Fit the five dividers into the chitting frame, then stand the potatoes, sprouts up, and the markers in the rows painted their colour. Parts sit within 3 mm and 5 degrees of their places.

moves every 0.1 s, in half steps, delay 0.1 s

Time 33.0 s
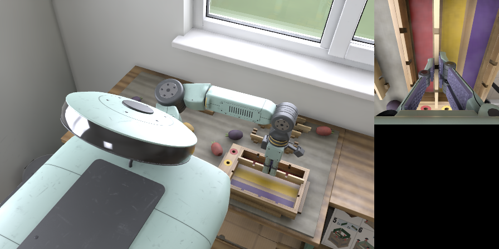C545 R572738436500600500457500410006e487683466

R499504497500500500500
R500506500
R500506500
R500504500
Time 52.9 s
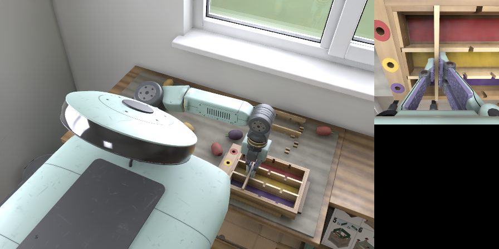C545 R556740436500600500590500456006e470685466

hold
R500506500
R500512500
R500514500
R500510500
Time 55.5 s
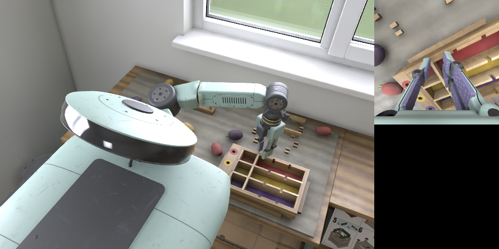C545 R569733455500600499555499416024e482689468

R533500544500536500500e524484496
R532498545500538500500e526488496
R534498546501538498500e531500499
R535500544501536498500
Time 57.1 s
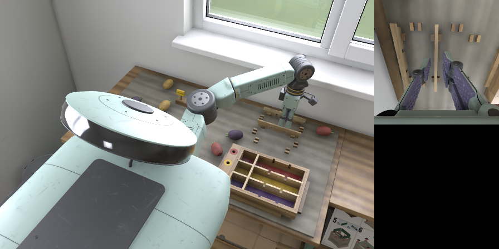C545 R596733491500600500457499410024e512692464

hold
R487512505500500500500
R475526511
R477538511
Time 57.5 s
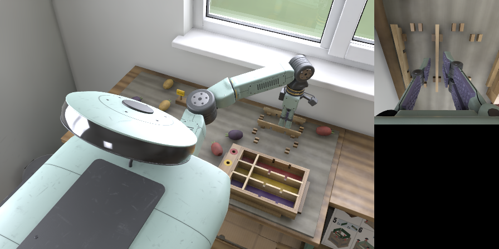C545 R595734492500600500456500410024e511692465

R486540507
R492536503500502500500
R497526501
R499514502500500500500
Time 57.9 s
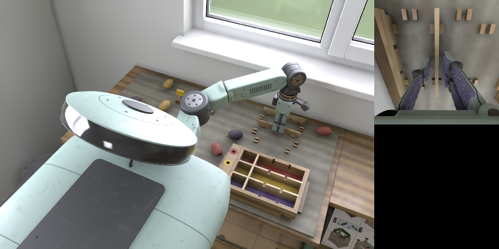C545 R591742494500600500456500410024e506696467

R500504500
hold
hold
R500500500500500500476
hold
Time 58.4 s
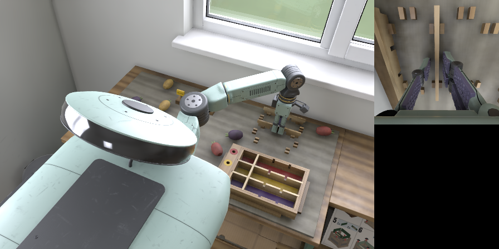C545 R591744494500600500456500410024e506697467

hold
hold
hold
hold
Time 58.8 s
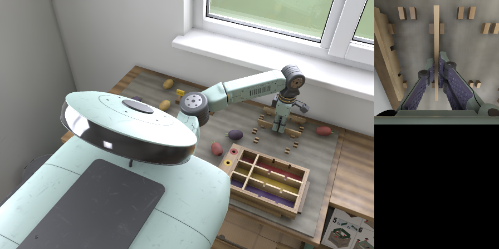C545 R591744494500600500456500410007e506697467

hold
hold
R500488500
R500470500
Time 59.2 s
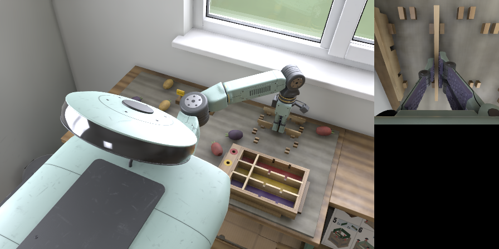C545 R591744494500600500456500410006e506697467

R499460493500496500500
R494460484500488500500
R490468473500480500500
R485476460500472500500
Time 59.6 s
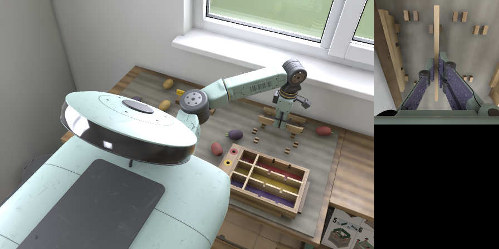C545 R591736492500600500459500409006e506694466

R482484452499466502500
R482490448497464501500
R482494448498464499500
R482492448500462500500
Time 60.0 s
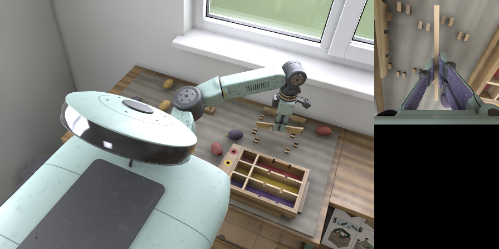C545 R587733482500600500482500402006e500691467

R483492446499462502500
R480492447497462501500e479496502
R480494447498462499500
R480494447498462499500
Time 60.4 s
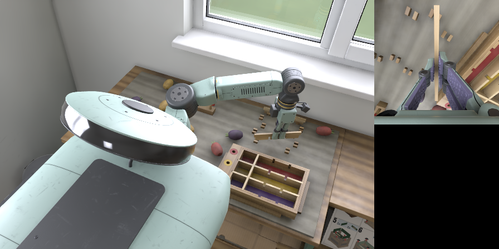C545 R583731470500600501511501401006e495688467

R481492445497462501500
R482492448499462502500
R482492448499462502500
R482492448498464499500
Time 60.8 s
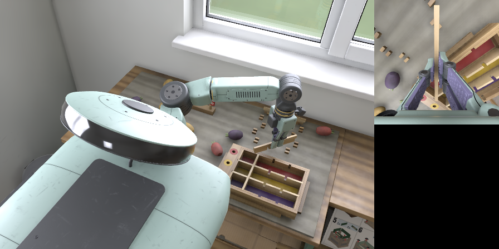C545 R579729459500600500540500408006e490685467

R480492447498462499500
R481492445499462502500
R483492446499462502500
R482492448498462499500
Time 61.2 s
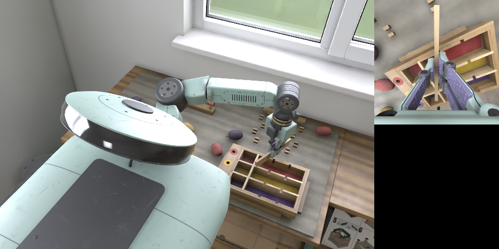C545 R575728447500600500564500423006e487680465

R480492447498462499500e493492497
R480494447500462500500e501508503
R484506453499468502500e503508503
R488522464497474501500
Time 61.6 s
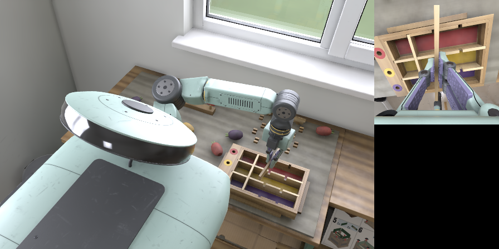C545 R571726435501600501583500444006e486678464

R493532477497484501500
R496532489500492500500
R499522497
R500510500
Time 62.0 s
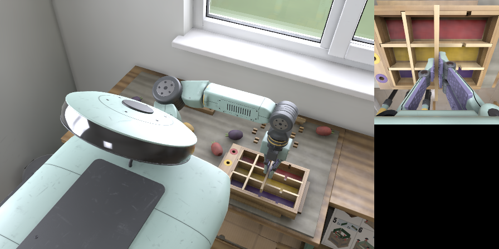C545 R569732430500600500590500456006e486679465

hold
hold
R499504502
R499510502
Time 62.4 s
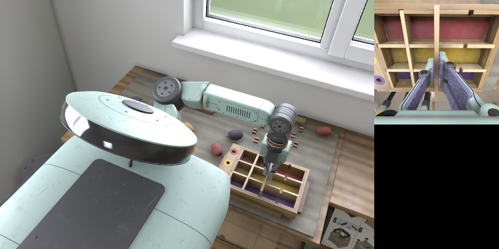C545 R569733430500600500590500457006e486679465

R500514500
R500516500
R498516499
R497516501
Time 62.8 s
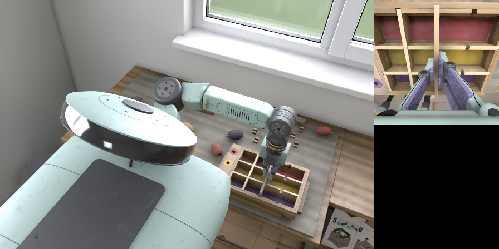C545 R569737430500600500590500456006e486680465

R499512502
R501506503
R502504501
R503504499
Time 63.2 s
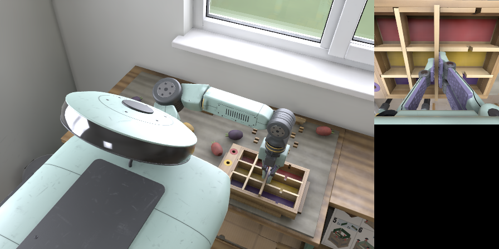C545 R569738430500600500590500456006e485681466

R501508498
R499510497
hold
hold
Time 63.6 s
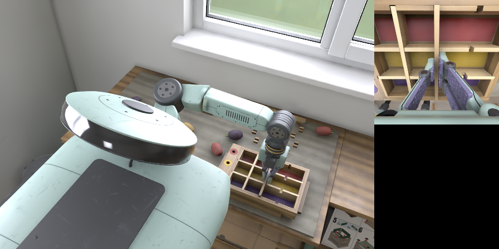C545 R569740430500600500590500456006e486682466

hold
R500506500
R499512502
R499512502
R502508501
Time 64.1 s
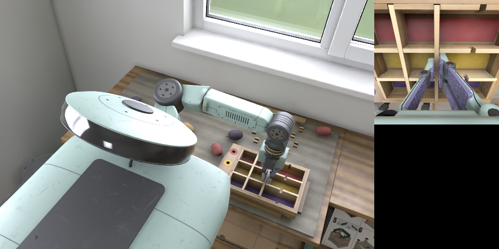C545 R568742430500600500590500456006e486682466

hold
hold
R502506501500500500518
hold
hold
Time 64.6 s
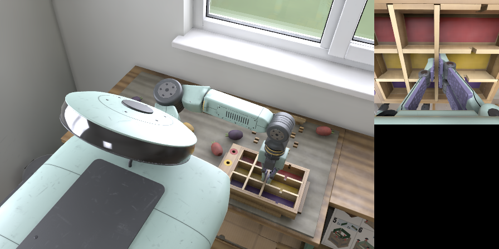C545 R569742430500600500590500456008e486682466

hold
hold
hold
R500486500
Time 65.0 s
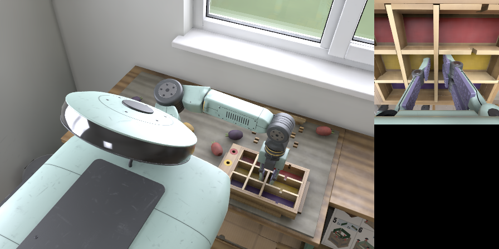C545 R569743430500600500590500456024e486683466

R498464499
R504452511500506500500
R513458530501518503500
R520470547502526505500
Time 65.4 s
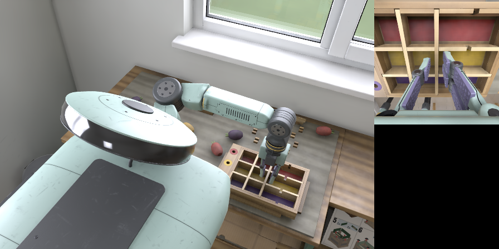C545 R569736431500600500589500455024e486680465

R524478557504532506500
R525484564506536507500
R527486565506538505500
R527488565506536505500e525512503
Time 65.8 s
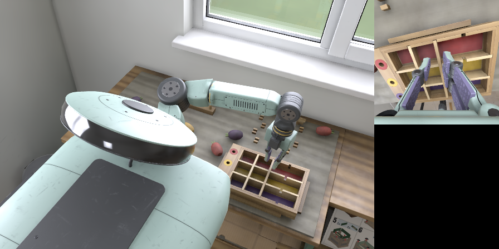C545 R574730443496600503576505435024e490681465

R528490568506538505500
R527494565507536503500
R526494567508538502500
R526496567508538502500
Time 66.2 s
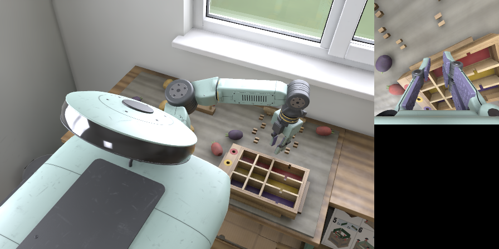C545 R580728457494599508555510417024e496683465

R527500565509536504500
R529502566510536502500
R529504566509538500500
R528506568509538500500
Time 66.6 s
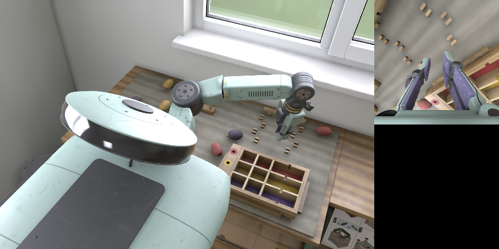C545 R586728472494599515529516406024e501684465

R529508566509538500500
R529510566509538500500
R527512565509536500500
R530514569510538498500
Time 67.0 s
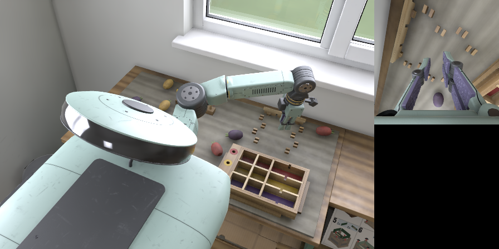C545 R592729486499598521502521402024e504686465

R531516567510538498500
R529518566508536497500
R529520566509538495500
R524520557509532495500
